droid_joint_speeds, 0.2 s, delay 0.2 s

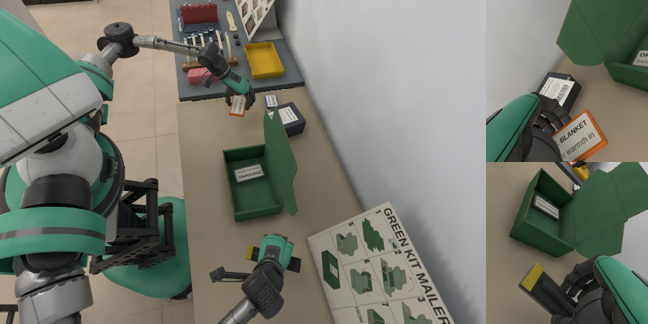R joints 56 74 -42 108 98 -64 -45, 505 -284 938, 19 -8 -98, 39 92 0, 33, tips 16 21 125, 21 69 125, 4 69 125, -13 68 121, -27 65 109. L joints 68 75 -58 112 76 -58 13, 524 281 927, 1 0 -100, -92 40 -1, 53, tips 16 -11 124, 21 -79 125, 4 -78 125, -13 -78 121, -27 -88 110. Torso joints 219. Base. Camera 392 -381 1645, 12 49 -86, 98 -20 2

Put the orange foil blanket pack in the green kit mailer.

[0.01, -0.04, -0.02, -0.02, -0.03, -0.01, 0.01, 0.81, 0.000, 0.000, 0.000, 0.000, 0.000, 0.000, 0.000, 0.000, 0.000, 0.000, 0.000, 0.000, 0.000, 0.000, 0.000, 0.25, -0.37, -0.24, -0.06, 0.22, -0.08, -0.48, 0.61, 0.000, 0.000, 0.000, 0.000, 0.000, 0.000, 0.000, 0.000, 0.000, 0.000, 0.000, 0.000, 0.000, 0.000, 0.000, 0.003, 0.000, 0.000, 0.00]
